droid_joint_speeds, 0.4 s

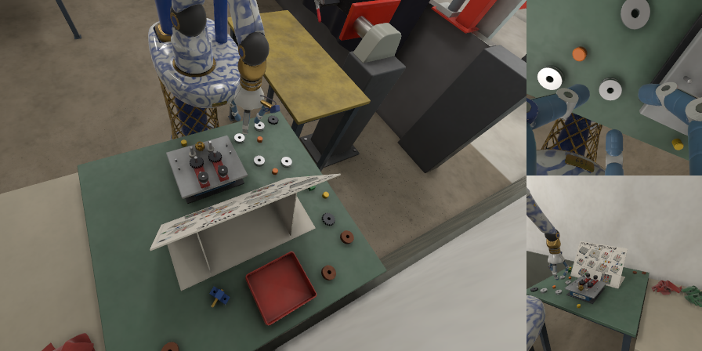R joints -20 14 -9 126 2 39 99, 409 67 117, 2 -1 -100, 0 -100 1, 52, tips 0 -34 146, 29 17 146, -29 17 146. Torso joints 575. Base. Camera 914 -191 725, -42 31 -85, 42 90 12

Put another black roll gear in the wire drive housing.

[-0.56, 0.13, 0.12, 0.11, -0.01, -0.23, 0.90, 0.63, 0.000, 0.000, 0.000, 0.000, 0.000, 0.000, 0.000, 0.000, 0.000, 0.000, 0.000, 0.000, 0.000]
